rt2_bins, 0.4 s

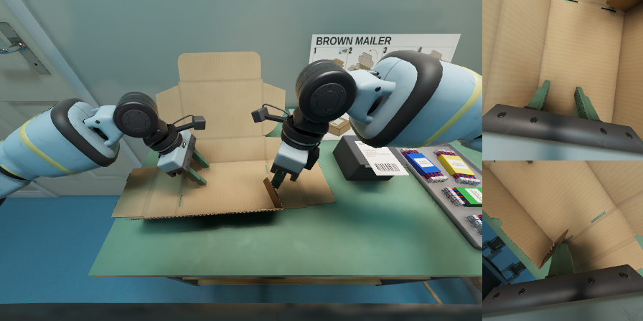R 433 -81 68, -11 17 -98, 91 -38 -17, 0. L 495 106 18, 0 -43 -90, -100 -1 0, 48. Base. Head 0 50. Camera 226 0 388, 65 0 -76, 0 -100 0

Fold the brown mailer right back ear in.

0 150 95 164 144 123 119 255 128 128 128 128 128 128 143 128 128 128 128 128
